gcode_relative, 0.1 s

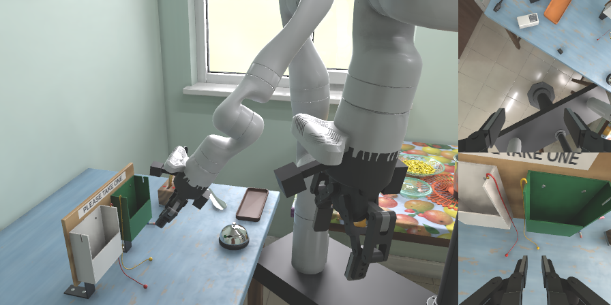R 400 -501 155, 33 -48 -81, -76 -64 6, 22. L 454 13 374, 4 -11 -99, -44 -89 8, 85. Camera 836 261 686, -59 -71 -39, -76 64 -1

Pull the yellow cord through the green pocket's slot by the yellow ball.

T1 G91 G1 X0.3 Y-4.0 Z-7.3 A0.1 B-0.5 C-1.4 S22.3
